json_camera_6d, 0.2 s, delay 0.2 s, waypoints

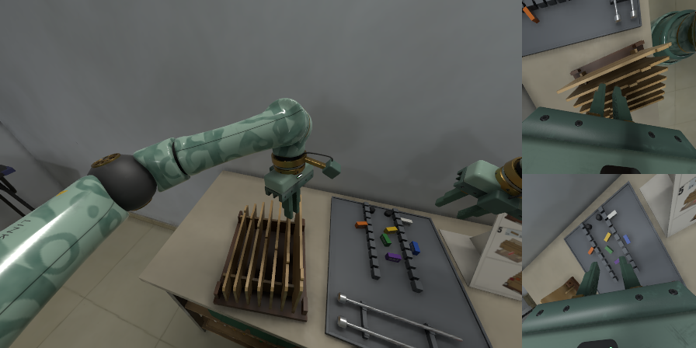R 445 78 420, 0 51 86, 77 55 -33, 36. L 74 87 435, 13 84 52, -70 45 -55, 14. Base. Head 0 39. Camera 1340, 0 -78 -63
{"right": {"position": [0.445, 0.078, 0.420], "rotation": [0.640, -0.660, 0.394, 0.769, 0.549, -0.329], "gripper": 0.036}, "left": {"position": [0.074, 0.087, 0.435], "rotation": [0.698, 0.295, -0.652, -0.704, 0.446, -0.552], "gripper": 0.014}, "base": [0.000, 0.000, 0.000], "head": [0.002, 0.681]}

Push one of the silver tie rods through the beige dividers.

{"right": {"position": [0.444, 0.078, 0.420], "rotation": [0.647, -0.652, 0.397, 0.763, 0.553, -0.335], "gripper": 0.036}, "left": {"position": [0.087, 0.092, 0.438], "rotation": [0.760, 0.243, -0.603, -0.632, 0.489, -0.600], "gripper": 0.014}, "base": [0.000, 0.000, 0.000], "head": [0.002, 0.681]}
